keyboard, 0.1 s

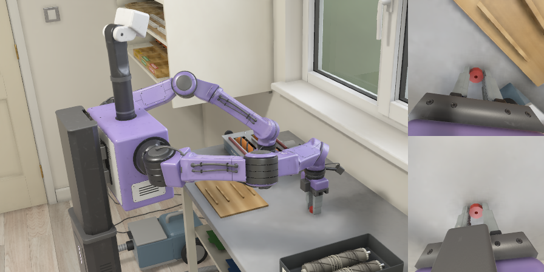R 312 950 1535, 0 100 0, -38 0 93, 29. L 178 949 1743, 0 100 0, -77 0 63, 29. Base. Camera 964, -2 40 92, 100 6 0

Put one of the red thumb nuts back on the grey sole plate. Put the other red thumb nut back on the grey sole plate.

R> r16 x6 L> r15 x6
